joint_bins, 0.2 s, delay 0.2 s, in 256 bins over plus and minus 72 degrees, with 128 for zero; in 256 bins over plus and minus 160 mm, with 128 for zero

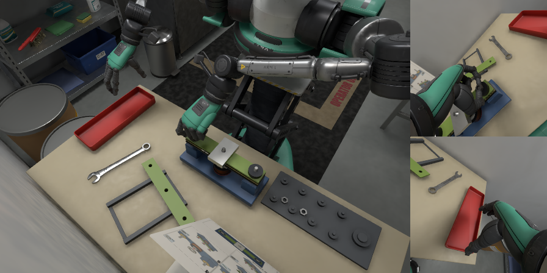R joints 87 102 -79 139 -117 64 -125, 404 -340 956, 0 1 -100, 98 -19 0, 96, tips 15 -12 123, 21 106 124, 4 106 125, -13 107 122, -28 104 102. L joints 125 27 -114 121 67 -61 87, 445 -19 956, -1 -1 -100, -96 26 1, 3, tips 16 -34 106, 25 -58 108, 6 -44 63, -10 -42 56, -22 -41 51. Torso joints 231. Base. Camera 772 282 1542, -46 -38 -80, -60 80 -3

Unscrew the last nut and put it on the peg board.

128 128 128 128 128 128 128 255 128 128 128 128 128 128 128 128 128 128 128 128 128 128 128 126 114 130 113 144 107 158 0 128 128 128 128 129 127 128 128 128 128 128 128 128 128 128 127 128 128 128
